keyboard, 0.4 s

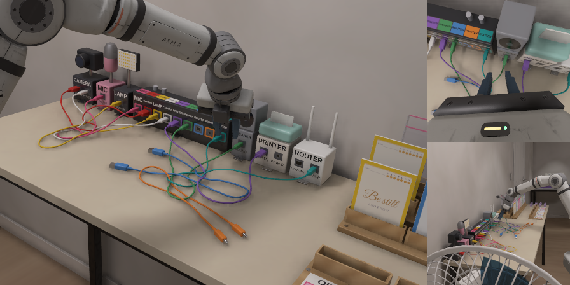R 63 415 990, 13 88 46, 97 -1 -25, 29. Camera 508, 3 41 91, 100 -8 0

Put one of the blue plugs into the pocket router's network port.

> a41 f4 w11 q26
